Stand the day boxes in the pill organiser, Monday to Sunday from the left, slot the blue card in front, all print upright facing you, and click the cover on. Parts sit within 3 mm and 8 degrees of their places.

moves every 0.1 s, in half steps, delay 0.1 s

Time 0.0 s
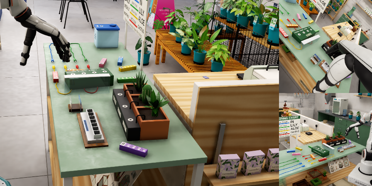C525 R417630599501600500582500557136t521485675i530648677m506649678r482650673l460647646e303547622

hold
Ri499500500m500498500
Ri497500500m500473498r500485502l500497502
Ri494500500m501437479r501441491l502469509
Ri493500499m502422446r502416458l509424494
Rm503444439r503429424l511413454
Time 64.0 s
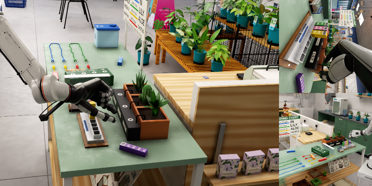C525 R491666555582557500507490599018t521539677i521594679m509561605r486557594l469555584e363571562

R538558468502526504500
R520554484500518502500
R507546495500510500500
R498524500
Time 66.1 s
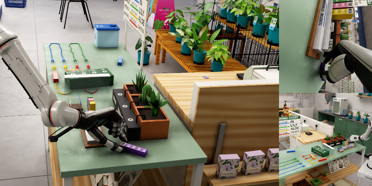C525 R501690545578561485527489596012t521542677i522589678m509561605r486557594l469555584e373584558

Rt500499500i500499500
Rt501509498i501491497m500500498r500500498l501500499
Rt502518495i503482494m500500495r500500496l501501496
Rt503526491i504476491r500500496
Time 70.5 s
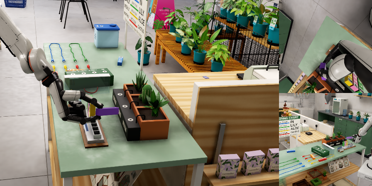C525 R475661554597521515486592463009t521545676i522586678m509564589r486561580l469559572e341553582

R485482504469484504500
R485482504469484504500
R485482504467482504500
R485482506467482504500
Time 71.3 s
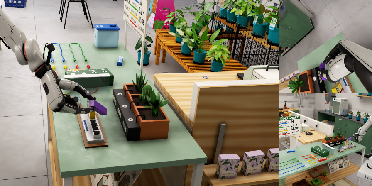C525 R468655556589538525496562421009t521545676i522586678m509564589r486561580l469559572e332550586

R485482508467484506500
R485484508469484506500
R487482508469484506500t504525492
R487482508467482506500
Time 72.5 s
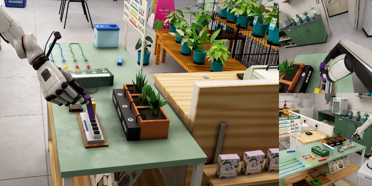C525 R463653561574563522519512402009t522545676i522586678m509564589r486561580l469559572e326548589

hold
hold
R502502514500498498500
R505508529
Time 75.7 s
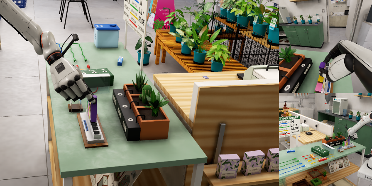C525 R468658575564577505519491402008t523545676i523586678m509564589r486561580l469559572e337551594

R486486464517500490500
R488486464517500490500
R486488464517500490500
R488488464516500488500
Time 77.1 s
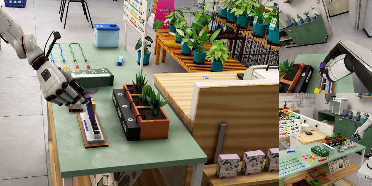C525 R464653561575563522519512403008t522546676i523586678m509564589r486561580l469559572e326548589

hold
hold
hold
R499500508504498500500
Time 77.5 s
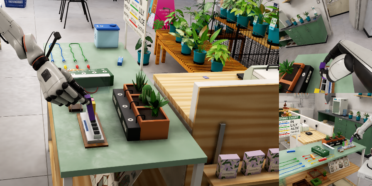C525 R464653561575563522520512403008t522546676i523586678m509564589r486561580l469559572e326548588

R500502514508496499500
R502504516510496499500
R500510518508496501500
R501514524
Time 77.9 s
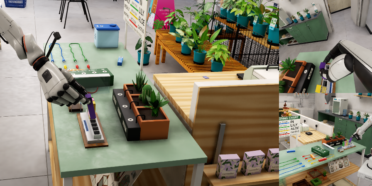C525 R464654564574561528522517404008t522546676i523586678m509564589r486561580l469559572e326548588

R502516531502498500500
R503518529t503524492
R500520520
R498518514
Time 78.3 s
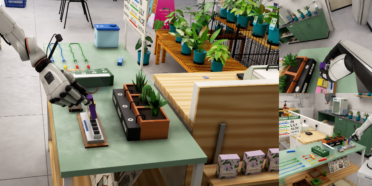C525 R465658570573561529523518404008t522546676i523586678m509564589r486561580l469559572e328549589

R499514506
R498510502
R496508498
R495504495
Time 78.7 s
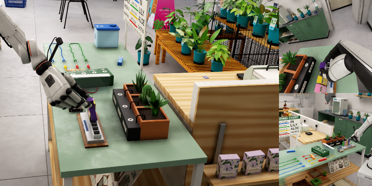C525 R465661571573561529523518404008t522546676i523586678m509564589r486561580l469559572e331549589

R493500491
R494498487498500502500
R495498487491500505500
R504496500485500508500
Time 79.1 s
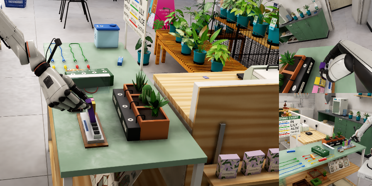C525 R464662569573562529523517404008t523545676i523586678m509564589r486561580l469559572e331549589

R510494513478500511500
R513496522474502515500
R515498526474502517500
R513500528476500517500
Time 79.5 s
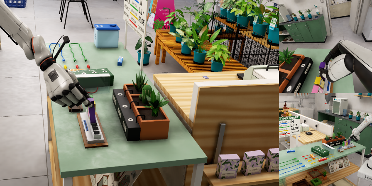C525 R466661571567573517521503402008t524545676i523586678m509564589r486561580l469559572e333550591

R511504524480500514500
R508508517
R505510511500500500500
R499510506
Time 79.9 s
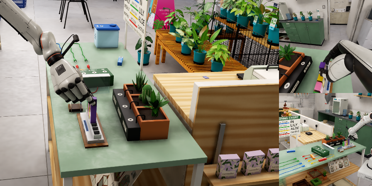C525 R468661575561579508521494402008t524545676i523586677m509564589r486561580l469559572e337551593

hold
Rt500524492
hold
hold
R500498498504498500500
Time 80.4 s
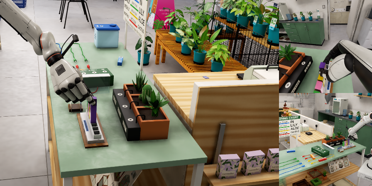C525 R468661576562578509521494402009t523545676i523586677m509564589r486561580l469559572e337551594

R498484496506498499500
R496478485511500493500
R489478472513500490500
R488484466517500490500
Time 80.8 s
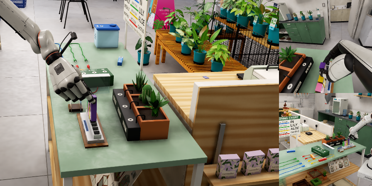C525 R467658574564576513521499402009t522545676i523586677m509564589r486561580l469559572e334550592

R488486464517500490500
R488488464518500488500
R486490466518500488500
R486488466515500490500
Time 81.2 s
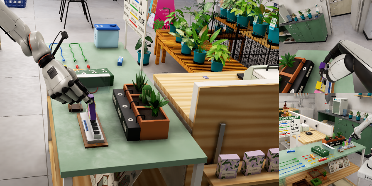C525 R466655567570568524522511403009t522545676i523586677m509564589r486561580l469559572e329549590

R488488466515502490500
R491494477511502493500
hold
hold
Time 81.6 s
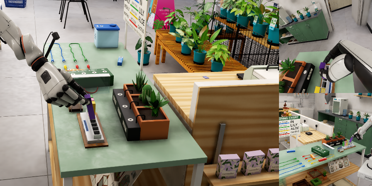C525 R464653561573561530523519404009t522545676i523586677m509564589r486561580l469559572e325548588

R502504514500500500500
R505508529502498500500
R504514535
R504518533
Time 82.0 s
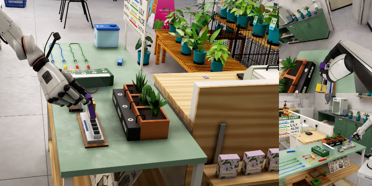C525 R464654565573561530524519405009t522545676i523586677m509564589r486561580l469559572e326548588

R503520527
R499518522
R498516514
R499514508
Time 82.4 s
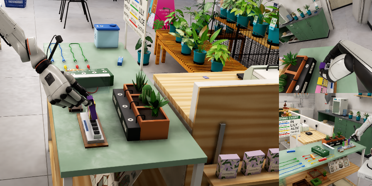C525 R465659571573561530523519405009t522545676i523586677m509564589r486561580l469559572e329549589

R498512502
R496508498
R495504493
R493500491
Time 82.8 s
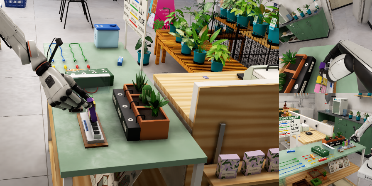C525 R465661571573561531524519405009t522545676i523586677m509564589r486561580l469559572e331549589

R491498489498500502500
R495498489492500503500
R504496498485500508500
R511494511478500513500
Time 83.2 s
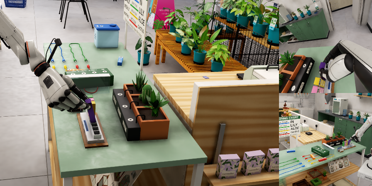C525 R464662569572563528523516404009t523545676i523586677m509564589r486561580l469559572e331549589

R514494520474502515500
R515498526474502517500
R513500528476500515500
R511504526480500514500
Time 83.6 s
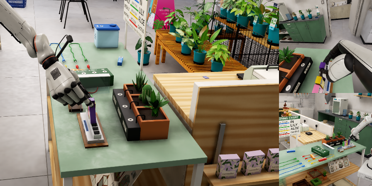C525 R467661573564575515522501402009t523545676i523586677m509564589r486561580l469559572e334550591

R508506517
R505510511500500502500
R499510506
R500510502502498498500
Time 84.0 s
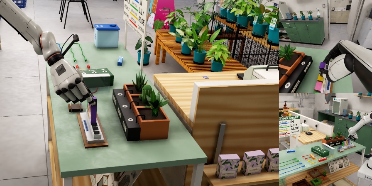C525 R468661575561579510521495402009t523545676i523586677m509564589r486561580l469559572e337551593

hold
hold
R500506500
R498494498504500500500
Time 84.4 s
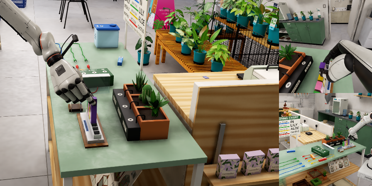C525 R468661576562578510522495403009t523545676i523585677m509564589r486561580l469559572e337551593

R497482494508500497500
R494478481511500493500
R489480472515500492500
R488484466517500490500
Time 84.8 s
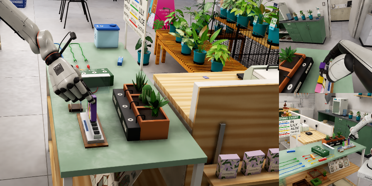C525 R467658573564576515522501402009t522545676i523586677m509564589r486561580l469559572e334550592

R488486464518500488500
R488490466518500488500
R488488466518500488500
R488488466515500490500
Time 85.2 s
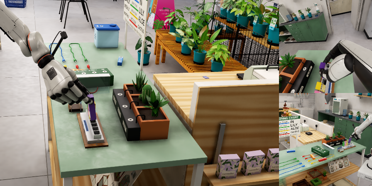C525 R466655566570567525523512403009t522545676i523586677m509564589r486561580l469559572e328549589

R488490468513500492500
R490494481509500495500
hold
hold
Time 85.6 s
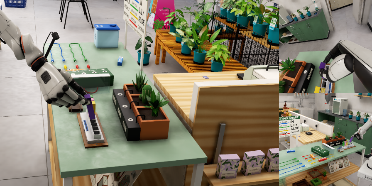C525 R464653561573561531524519405009t522545676i523586677m509564589r486561580l469559572e325548588

R500500502
R500500502
R501500508
R502502514502502498500
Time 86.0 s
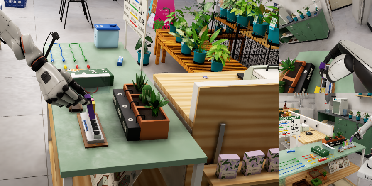C525 R464653561573561531524519405009t522545676i523586677m509564589r486561580l469559572e325548588

R502506518t503525492i503477492
R500508518502500500500
R501512522502500498500
R501518526504500497500
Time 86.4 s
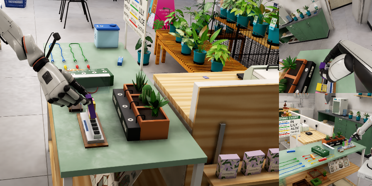C525 R464655565574560531523521405009t522545676i522586678m509564589r486561580l469559572e326548588

R499524522506500497500
R496524516
R495520511502498498500
R497514506
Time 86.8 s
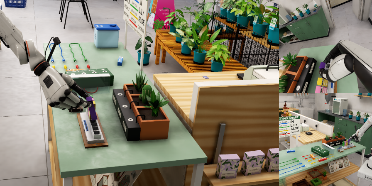C525 R464660570575558533524523406009t522545676i522586678m509564589r486561580l469559572e329549588

R498512500
R496510498502500500500
R496506498
R497502496
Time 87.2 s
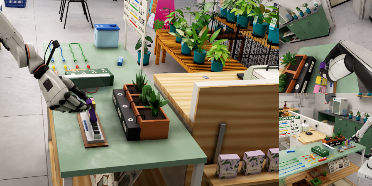C525 R464662570575557534524524406009t522545676i522586678m509564589r486561580l469559572e331550588

hold
hold
R498498500
hold
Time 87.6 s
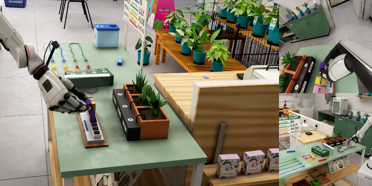C525 R464663569575557534524524406009t522545676i522586678m509564589r486561580l469559572e332550588

R498498500498500500500
R496498500494500497500
R496498500492498497500
R498498498492498499500
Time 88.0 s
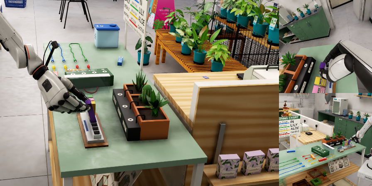C525 R463663569575557532525521405009t522545676i522586678m509564589r486561580l469559572e331550588

R500496496494498501500
R502494500494500503500
R503494504491500507500
R507496511487500508500
